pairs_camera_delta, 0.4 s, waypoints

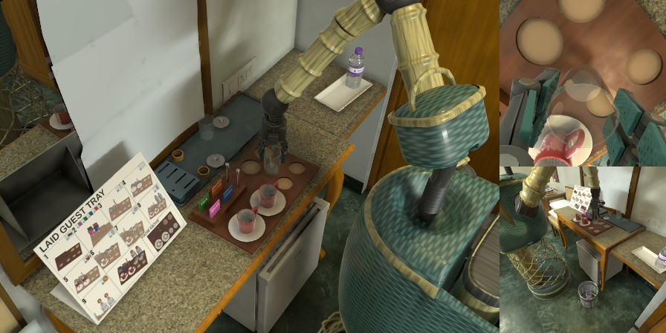R 78 -42 1798, 0 67 74, 100 6 -6, 57. Base. Camera 2178, 0 -68 -74

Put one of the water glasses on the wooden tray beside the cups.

position x=+32 y=+20 z=-20 rotation rx=-0.2 ry=+3.9 rz=+3.8 grip=-6 | base forward=+0 left=+0 turn_left=+0.0
